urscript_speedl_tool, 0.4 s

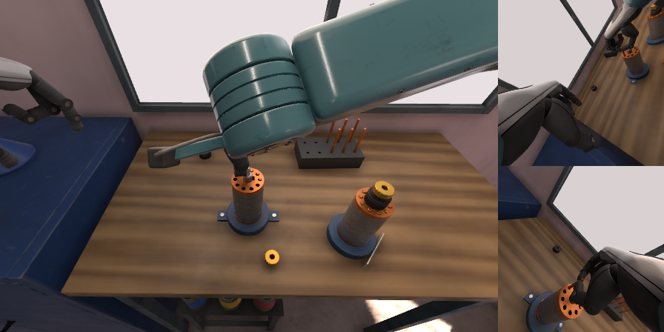R -16 267 264, 0 100 9, -9 -9 99, 0, tips 18 37 106, 20 53 108, 6 45 62. L -283 189 235, 0 100 0, -52 0 -86, 48, tips 15 -3 124, 15 -90 125, 6 -44 74. Base. Head 1 46. Camera 1267, 0 72 69, 100 0 0

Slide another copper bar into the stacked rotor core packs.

speedl(in_tool([0.001, -0.005, 0.051, 0.00, 0.00, 0.00]), a=5) # right
rq_move(255) # right
set_thumb([0.000, 0.000, 0.000]) # right
set_index([0.000, 0.000, 0.000]) # right
set_middle([0.000, 0.000, 0.000]) # right
speedl(in_tool([0.000, 0.000, 0.000, 0.00, 0.00, 0.00]), a=5) # left
rq_move(126) # left
set_thumb([0.000, 0.000, 0.000]) # left
set_index([0.000, 0.000, 0.000]) # left
set_middle([0.000, 0.000, 0.000]) # left
set_base([0.000, 0.000, 0.000])
set_head([0.00, 0.00])
